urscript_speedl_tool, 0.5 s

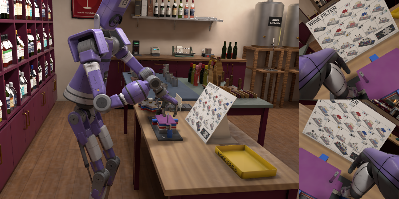R 131 486 1554, -1 100 9, 99 0 15, 24, tips 15 19 124, 15 74 125, 6 43 74, -10 40 66. L 101 486 1746, 2 100 -9, -99 1 -15, 24, tips 15 -20 124, 15 -74 125, 6 -44 74, -10 -40 66. Base. Camera 618, 1 25 97, 100 -4 0

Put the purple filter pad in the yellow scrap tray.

speedl(in_tool([-0.001, -0.001, 0.087, 0.01, -0.01, -0.01]), a=5) # right
rq_move(191) # right
set_thumb([0.000, 0.000, 0.000]) # right
set_index([0.000, 0.000, 0.000]) # right
set_middle([0.000, 0.000, 0.000]) # right
set_ring([0.000, 0.000, 0.000]) # right
speedl(in_tool([0.000, -0.001, 0.088, -0.02, 0.00, 0.00]), a=5) # left
rq_move(191) # left
set_thumb([0.000, 0.000, 0.000]) # left
set_index([0.000, 0.000, 0.000]) # left
set_middle([0.000, 0.000, 0.000]) # left
set_ring([0.000, 0.000, 0.000]) # left
set_base([0.000, 0.000, 0.000])
